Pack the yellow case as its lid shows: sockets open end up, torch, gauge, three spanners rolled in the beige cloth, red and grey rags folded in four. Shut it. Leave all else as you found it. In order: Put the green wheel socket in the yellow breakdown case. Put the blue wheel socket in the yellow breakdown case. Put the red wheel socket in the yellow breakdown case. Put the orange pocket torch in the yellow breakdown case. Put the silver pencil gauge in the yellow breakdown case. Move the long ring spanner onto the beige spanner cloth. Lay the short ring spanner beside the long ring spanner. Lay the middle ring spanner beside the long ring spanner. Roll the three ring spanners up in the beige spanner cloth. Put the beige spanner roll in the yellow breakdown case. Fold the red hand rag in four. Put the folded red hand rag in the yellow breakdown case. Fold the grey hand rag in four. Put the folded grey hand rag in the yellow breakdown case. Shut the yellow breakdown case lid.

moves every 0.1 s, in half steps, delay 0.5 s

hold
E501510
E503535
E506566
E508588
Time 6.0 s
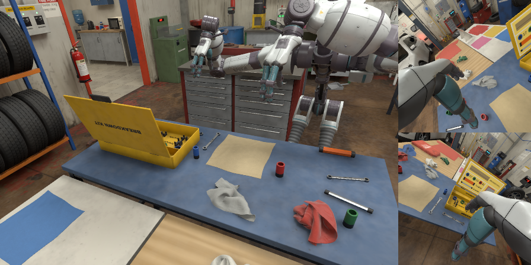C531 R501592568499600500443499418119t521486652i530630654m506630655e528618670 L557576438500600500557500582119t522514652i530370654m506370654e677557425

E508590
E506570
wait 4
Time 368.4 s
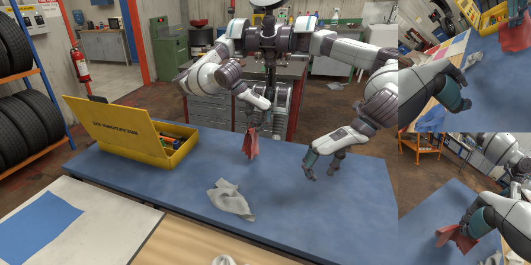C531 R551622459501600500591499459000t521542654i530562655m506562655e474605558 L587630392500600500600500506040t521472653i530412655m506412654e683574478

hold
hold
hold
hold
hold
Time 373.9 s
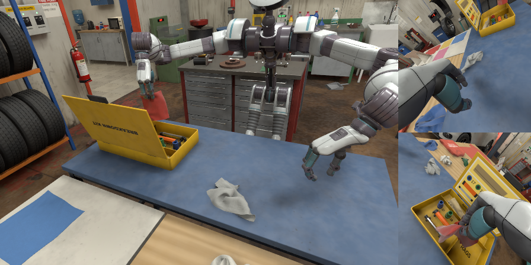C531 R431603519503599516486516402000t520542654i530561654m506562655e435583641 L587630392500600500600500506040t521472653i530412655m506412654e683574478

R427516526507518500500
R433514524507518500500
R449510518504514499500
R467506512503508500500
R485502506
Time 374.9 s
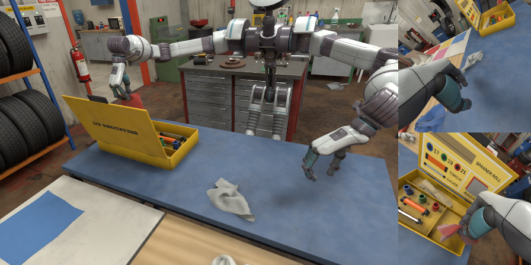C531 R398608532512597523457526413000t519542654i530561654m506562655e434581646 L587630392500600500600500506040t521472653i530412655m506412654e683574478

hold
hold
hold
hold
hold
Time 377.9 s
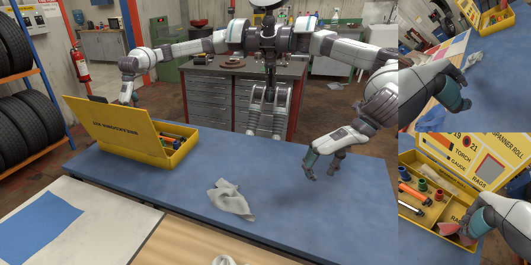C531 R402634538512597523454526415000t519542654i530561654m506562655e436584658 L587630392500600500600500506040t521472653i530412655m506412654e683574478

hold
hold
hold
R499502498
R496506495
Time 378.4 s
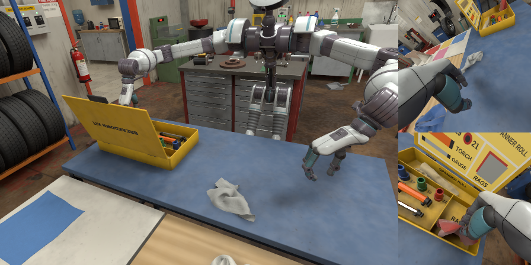C531 R402636537512597523454526415000t519542654i530561654m506562655e436585657 L587630392500600500600500506040t521472653i530412655m506412654e683574478

R494512489
R492518486
R491522484
R490524483
R491522482
R491522482
R491522484
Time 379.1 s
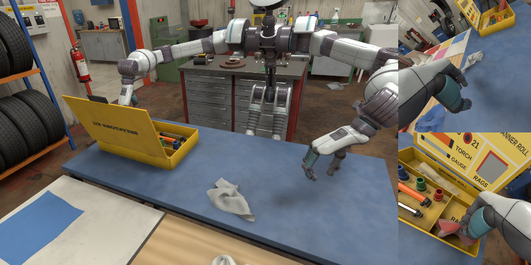C531 R401637536512597523454526415000t519542654i530561654m506562655e436586656 L587630392500600500600500506040t521472653i530412655m506412654e683574478

R491522484
R492522486
R492522486
R494520485
R492520486
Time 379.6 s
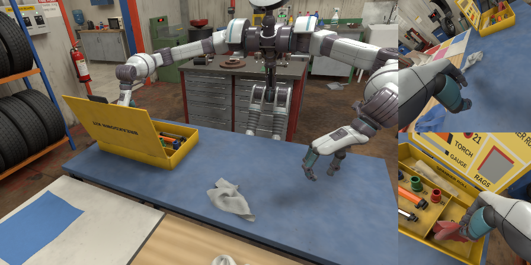C531 R399642532512597523454526415000t519542654i530561654m506562655e436589651 L587630392500600500600500506040t521472653i530412655m506412654e683574478

R493520488
R493520488
R494516489
R496514491
R495512494
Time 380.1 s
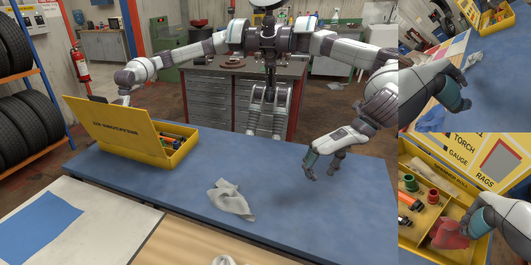C531 R397648528512597523454526415000t519542654i530561654m506562655e436592646 L587630392500600500600500506040t521472653i530412655m506412654e683574478

R496508495
hold
R502500499
hold
hold
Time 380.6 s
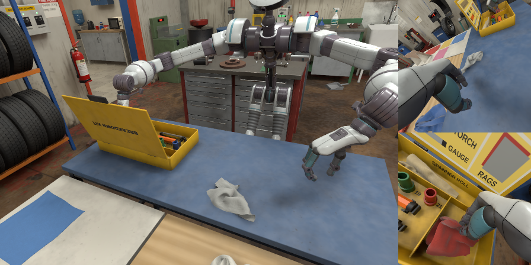C531 R395653525512597523454526415000t519542654i530561654m506562655e437595642 L587630392500600500600500506040t521472653i530412655m506412654e683574478

hold
R499500498502500499500
R498500497503500498500
R497500492506500495500e498496474
R496500491511502494500
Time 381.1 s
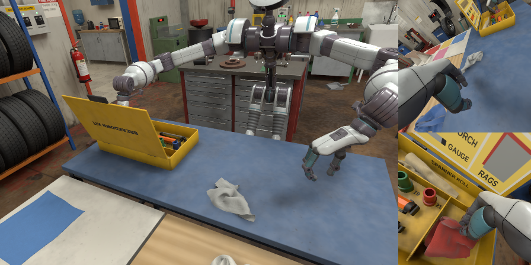C531 R395654524512597523454526415000t519542654i530561654m506562655e437595642 L587630392500600500600500506040t521472653i530412655m506412654e683574478

R492498489514502495500
R493498488515500494500
R493496488514498492500
R493498488514500492500
R493498488514500492500
R494500489514500495500
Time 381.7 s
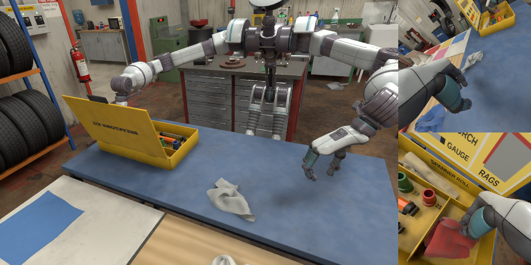C531 R394654523516595528455532417000t519542654i530561654m506562655e437595635 L587630392500600500600500506040t521472653i530412655m506412654e683574478

R497498492509500496500
R498498497506500498500
hold
hold
R500502500
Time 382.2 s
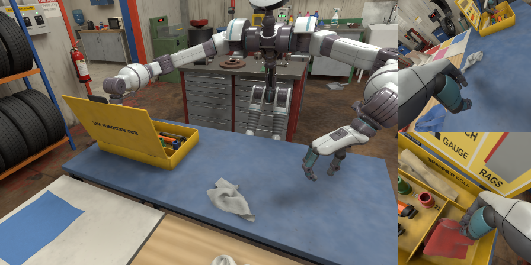C531 R393653520522589539458545421000t519542654i530561654m506562655e438595621 L587630392500600500600500506040t521472653i530412655m506412654e683574478

hold
Ri499488495
R500500500t503516495i499495498m500499498
R500498500t502504498i500508501m499512502
R499496498t502496499i500516500m500516500
R499496498t502493500i500517500m500515501
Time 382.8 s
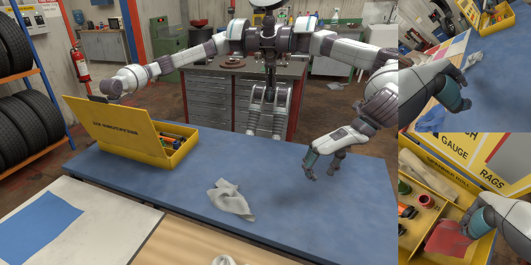C531 R392652520523588542458548423000t519542654i530561654m506561655e439595619 L587630392500600500600500506040t521472653i530412655m506412654e683574478

R498498497t501492501i500513499m500515501
R498500497t500496500i500505500m500516502
R496498495t500499500m500517502
Rm500518503
R498500494i500499500m499517504
Rm499516505
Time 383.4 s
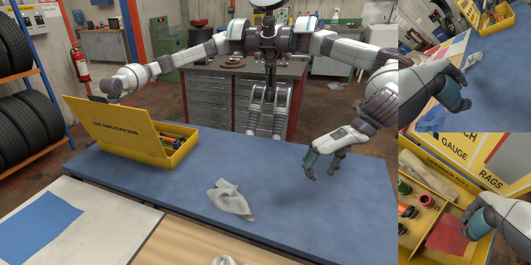C531 R393651520523588542458548423014t521539653i530577655m506569652e438594619 L587630392500600500600500506040t521472653i530412655m506412654e683574478

R498504494m499516505
Rm499516505
Rm499516505
hold
hold
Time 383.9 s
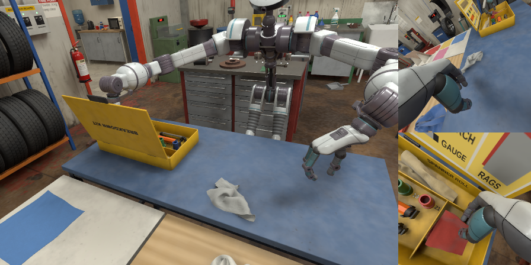C531 R393649520523588542458548423021t522537653i530579655m506575651e438594619 L587630392500600500600500506040t521472653i530412655m506412654e683574478

Rm499515504
Rt500498500i500502500m499518504
R495504494t500496500i500504500m500520504
R495500494m500521504
R495492494m500521503
R498486494m500518502
R499480498m500510501
R499472498500498500500m500505501
R498464501496496501500m500494499
R498456504491494504500m500486498
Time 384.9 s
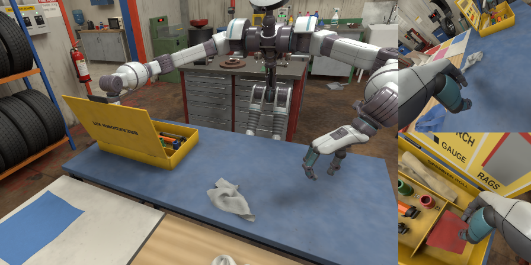C531 R392648520523588542458548423031t521533653i530583655m506586656e438593619 L588630392500600500600500506040t521472653i530412655m506412654e683574478

R495448506485492506500m500486497
R495442506480490507500e490480547
R493442508479488508500m500496499e490478550
R495446506480490510500
R496462505485492506500
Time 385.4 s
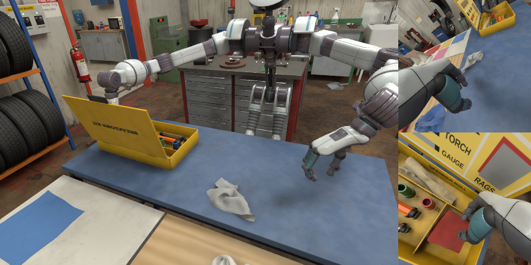C531 R392641520522589541459546421037t521532653i530583655m506596657e437591621 L587630392500600500600500506040t521472653i530412655m506412654e683574478

R497474502490494503500
R498490501
R500498500498500501500
R500502500
hold
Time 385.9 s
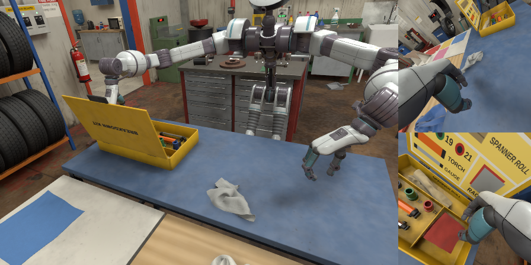C531 R390627521511596527463529412031t521532653i530583655m506584654e435587632 L587630392500600500600500506040t521472653i530412655m506412654e683574478

hold
hold
R511498494497498500500t500498500i500503500m500502500
R527498490
R551496482496496501500m500502500
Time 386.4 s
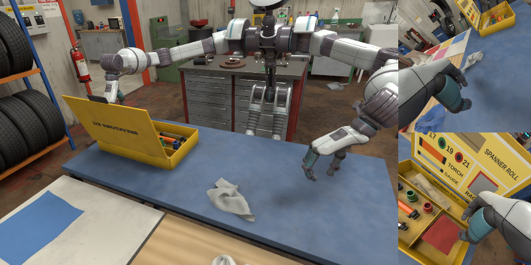C531 R390625521509597524465526410030t521533653i530583655m506583654e435586634 L587630392500600500600500506040t521472653i530412655m506412654e683574478

R571492475494494502500
R583490468492492503500
R588492467491492502500
R589492466493492500500e501502504
R589492469493492500500
R589492469491490502500
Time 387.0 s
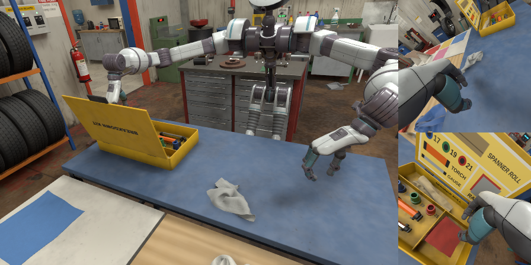C531 R395625519509597522466524409034t521531653i530586655m506585654e435587635 L587630392500600500600500506040t521472653i530412655m506412654e683574478

R589492469491490502500
R588492467493492500500
R588492464493492500500
R586496461493490500500e504508475
R585498460493488500500e505510469
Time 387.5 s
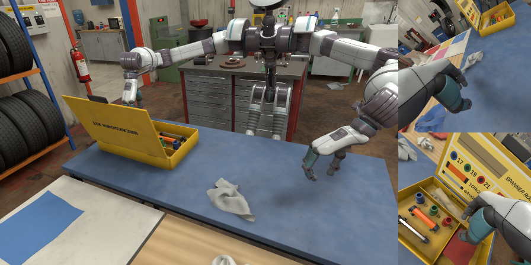C531 R417622510505599516472517406035t521531653i530586655m506586654e436588636 L587630392500600500600500506040t521472653i530412655m506412654e683574478

R583500454494488499500e506512458
R579508449494488499500
R578508444494486499500
R577508446497486500500
R577508446497486500500
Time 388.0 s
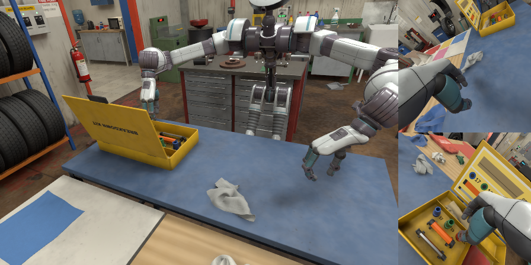C531 R439621501502599510480510403035t521531653i530586655m506586654e436591632 L587630392500600500600500506040t521472653i530412655m506412654e683574478

R577508446496486501500
R577508446494486499500e517512442
R577506446494486499500
R577506446494486499500
R577510446496486501500
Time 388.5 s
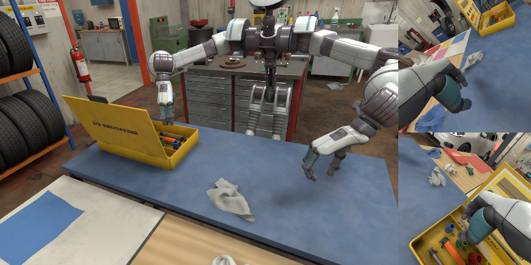C531 R460622488501600506491506401035t521531653i530586655m506586654e439596619 L587630392500600500600500506040t521472653i530412655m506412654e683574478

R569514442496486501500
R561518437496486501500
R543526431496488498500
R530532423496490498500e533512441
R519540418496490498500e536510441
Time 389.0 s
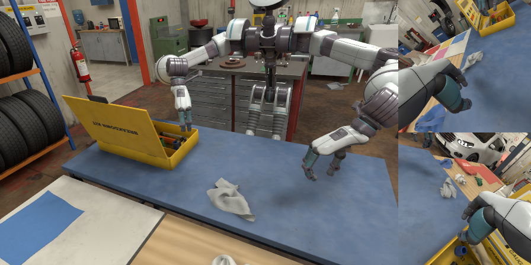C531 R479623474500600502503502400035t521531653i530586655m506586654e444600603 L587630392500600500600500506040t521472653i530412655m506412654e683574478

R515542416494490499500
R512542416494490499500
R512542419496490501500
R512540422496492501500
R511536427496492501500
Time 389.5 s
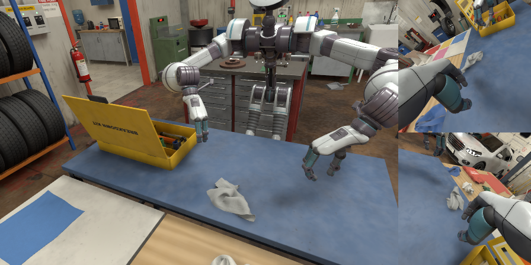C531 R494630454501600499516499401035t521531653i530586655m506586654e454604583 L587630392500600500600500506040t521472653i530412655m506412654e683574478

R508528444496494501500
R505518464496496501500
R501510484
hold
hold
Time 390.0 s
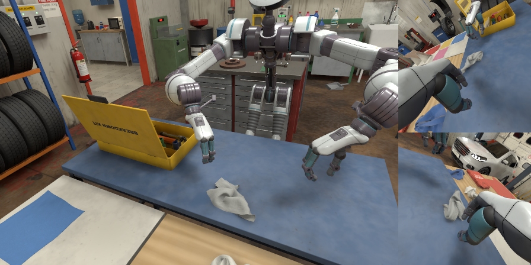C531 R497640433502600497524497403035t521531653i530586655m506586654e466607568 L587630392500600500600500506040t521472653i530412655m506412654e683574478

hold
R499504496500498500500t500498500i500501500m500501500
R499510488500496500500t500497500i500503500m500503500
R499520476500492500500t500497500
R499528468503488500500
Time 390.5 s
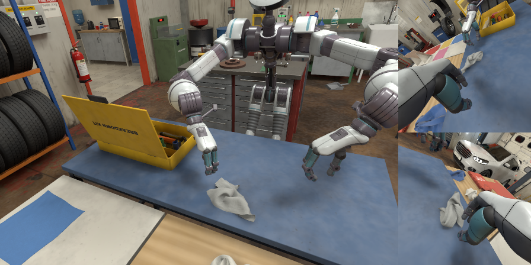C531 R498644427501600495527495404035t521531653i530586655m506586654e470607564 L587630392500600500600500506040t521472653i530412655m506412654e683574478

R500534463503484500500
R499536461501484502500
R499536466501486502500
R499532471501490502500
R500528480500494500500
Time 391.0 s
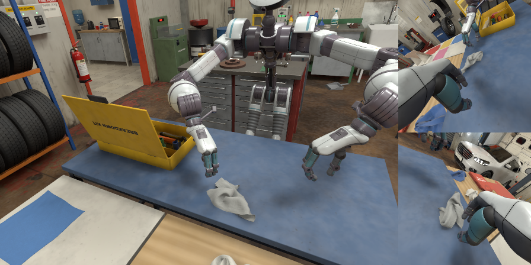C531 R498646424502600495531495405040t521528653i530588655m506588654e474607560 L587630392500600500600500506040t521472653i530412655m506412654e683574478

R500526487498496501500
R500524493
R501524494
R500522497e503502498
R500520497
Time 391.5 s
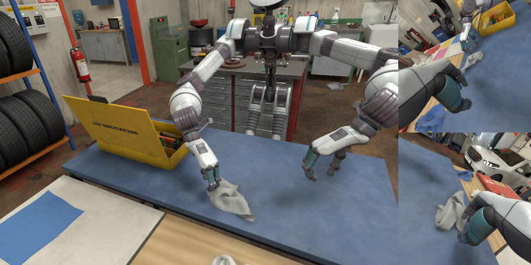C531 R498655416502600498542497409041t521528653i530589655m506589654e483607552 L587630392500600500600500506040t521472653i530412655m506412654e683574478

R499514498
R502510499
hold
hold
hold
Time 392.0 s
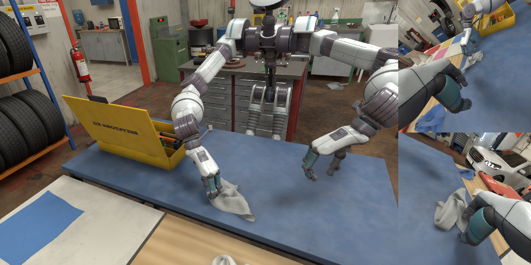C531 R498662414501600498543497410041t521528653i530589655m506589654e486608549 L587630392500600500600500506040t521472653i530412655m506412654e683574478

Rt501504500i500496500m500497500
Rt501505500i500495500m500495500
Ri500495500m500495500
R502508499499500498500t501505500i500495500m500495500
Rt500505500i500495500m500495500
Rt500505500i500495500m500495500
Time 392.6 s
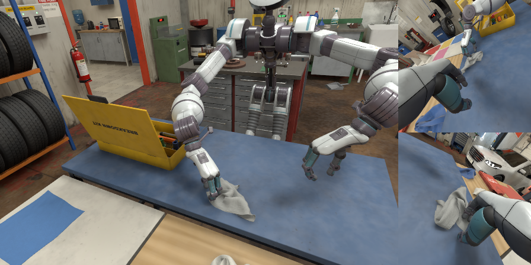C531 R498662413501600498543498410041t521527653i530589655m506589654e487608549 L587630392500600500600500506040t521472653i530412655m506412654e683574478

R502508499497500500500t500506500i500494500m500495500
R502508499496500498500t500507500i500494500m500495500
Rt501507500i500494500m500495500
Rt501508500i500494500m500495500
Rt501508499i500494500m500495500
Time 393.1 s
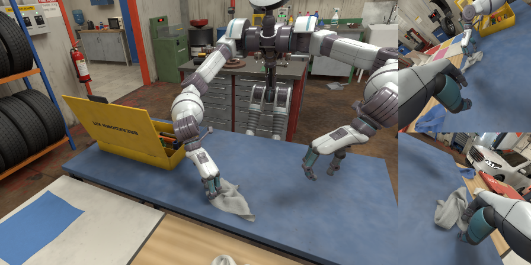C531 R498662413501600498543498410030t521530654i530581655m506581654e487607549 L587630392500600500600500506040t521472653i530412655m506412654e683574478

Rt500508499i500494500m500495500
Rt500508499i500494500m500495500
R500508500497500500500i500493500m500495500
Rt500506500i500493499m500495500
R500508500499500498500t500506500m500495500
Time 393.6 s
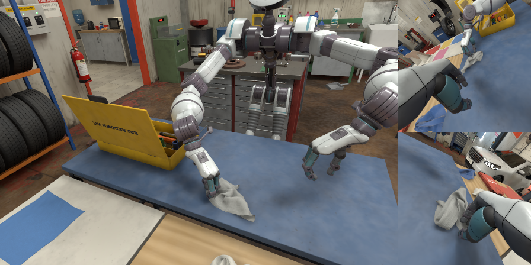C531 R498662413502600497543496410018t521535654i530573655m506574655e486608549 L587630392500600500600500506040t521472653i530412655m506412654e683574478

Rt500506500m500494500
Rt500507500
Rt500508499
Rt500509499
Rt501508497i500496498m500498499
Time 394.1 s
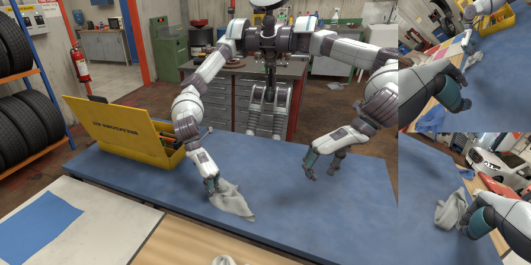C531 R498662413502600496543495410001t521544654i530564655m506566655e486609550 L587630392500600500600500506040t521472653i530412655m506412654e683574478

R500506500t502514495i499490497m500496498
R500504500t502520492i499486494m501494496
R499498498t502521493i499486495
R500490500
R500484500
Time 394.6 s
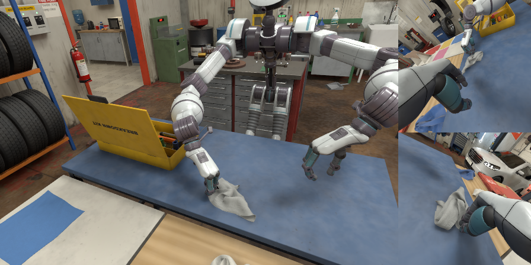C531 R498662413502600496543495410000t521549655i530563655m506561655e486609550 L587630392500600500600500506040t521472653i530412655m506412654e683574478

R500480500t503519493m500495498
R501480502
R504478502500502500500
R507472502501504502500
R511466504503506500500t501501500i499503500m500505501
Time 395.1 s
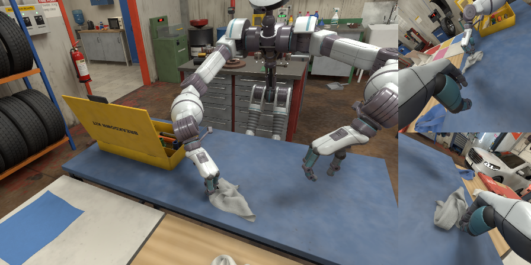C531 R498661413502600496543495410000t521551654i531562655m506559654e485608550 L587630392500600500600500506040t521472653i530412655m506412654e683574478

R515460506503506500500
R514462509503508500500i499502500m500505500
R513460508504508502500
R513462508504508502500t501503499i500502500e487478502
R515462506503508500500
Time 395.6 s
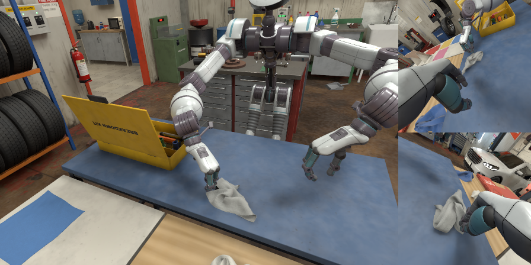C531 R499655414502600496541496409000t521551654i531562655m506559654e483606551 L587630392500600500600500506040t521472653i530412655m506412654e683574478

R514466505503506500500t501503499i501503500
R511476504503504500500i501503500
R507484502
R501494502500502500500t501503499i500503500
Ri500503500
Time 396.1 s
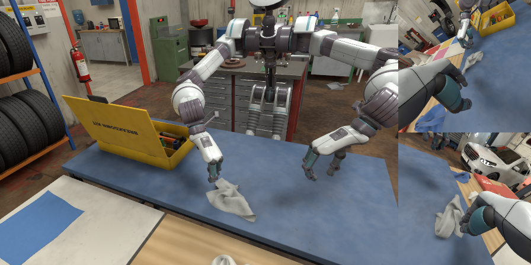C531 R502646416501600498536498407000t520548654i530562655m506564654e481603552 L587630392500600500600500506040t521472653i530412655m506412654e683574478

Ri500503500
hold
hold
Rt501503499
hold
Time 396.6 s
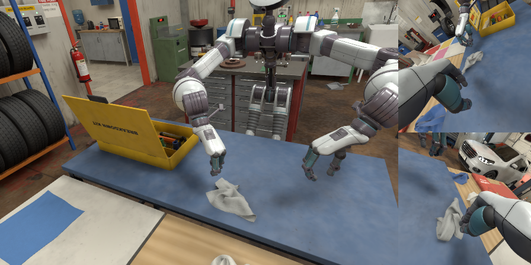C531 R504640417500600500532500405000t520548654i530562655m506564654e479600552 L587630392500600500600500506040t521472653i530412655m506412654e683574478

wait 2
Rm500499500
Ri501503500
hold
Rt501503499i501504500
Ri500504500
Ri500504500
Ri500503500
Rt501504499i500503500
hold
Ri501504500
Ri501504500
Ri501504500
Rt501503499i500504500
Ri500504500
Ri500504500
Rt501504499i501503500
Ri501503500
hold
Ri500504500
Ri500504500
Ri500504500
Ri500504500
Ri501504500
Ri501504500
Rt501503499i501504500
Ri500504500
Ri500504500
Ri500504500
Rt501504499i501504500
Ri501504500
Ri501504500
Ri500504500
Ri500504500
Ri500504500
Ri501504500
Rt501503499i501504500
Ri501504500
Ri500504500
Ri500504500
Ri500504500
Rt501504499i501504500
Ri501504500
Ri501504500
Ri500504500
Ri500504500
Ri500504500
Ri501504500
Rt501503499i501504500
Ri501504500
Ri500504500
Ri500504500
Ri500504500
Ri501504500
Ri501504500
Ri501504500
Ri500504500
Ri500504500
Ri500504500
Ri501504500
Ri501504500
Ri501504500
Ri501504500
Ri500504500
Ri500504500
Ri500504500
Ri501504500
Rt500503499i501504500
Ri501504500
Ri500504500
Ri500504500
Ri500504500
Ri501504500
Ri501504500
Ri501504500
Rt501504499i500504500
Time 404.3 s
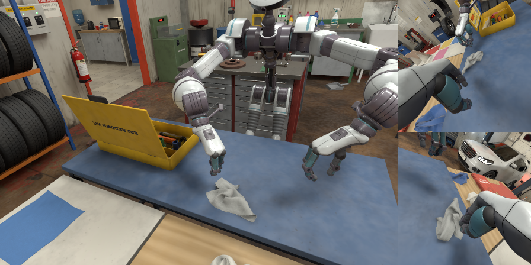C531 R504640417500600499532499405000t519549653i531561655m506564654e479601552 L587630392500600500600500506040t521472653i530412655m506412654e683574478

Ri500504500
Ri500504500
Rt501503499i501504500
Ri501504500
Ri501504500
Ri501507501
R499502498500498500500t501497500i501510502m500506501
R499506496500494500500t501485501i502523503m500517501
R498512494499488498500t501478501i502526501m500523501
R498518491496484498500t500480500i499520499m500516499
R496522491496480498500t500489499i498515499m500510499
R494524489497478500500i498504498
R494524489499478498500i499500499
R496524488498478497500t501500501
R496524488496480498500i500499500
R494524489496480498500t501501500
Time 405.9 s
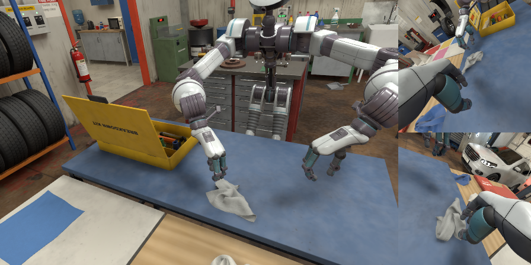C531 R504642415501600498539498408035t520530654i533586656m506584655e481601551 L587630392500600500600500506040t521472653i530412655m506412654e683574478

R494524489497480500500t501502500i499499499
R494522489497482500500
R497524492497488500500
R498524494
R498524497500498500500
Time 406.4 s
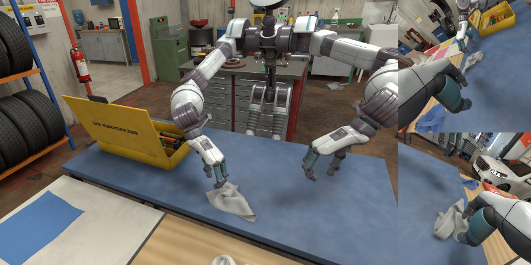C531 R503648413503600496556495417043t521526653i530590655m506588654e488602546 L587630392500600500600500506040t521472653i530412655m506412654e683574478

R500522497
R500524497
R499526498
R498522497
R499520496
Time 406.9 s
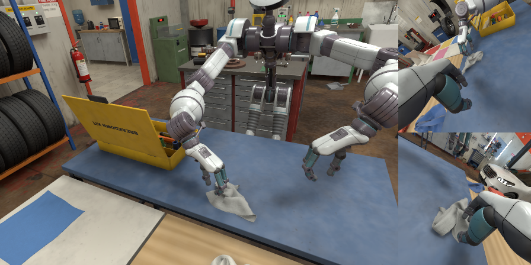C531 R501655410505600495566493425040t521528653i529588654m506588654e496600540 L587630392500600500600500506040t521472653i530412655m506412654e683574478

R500516497
R500510500
R498510501
hold
Rt500499500
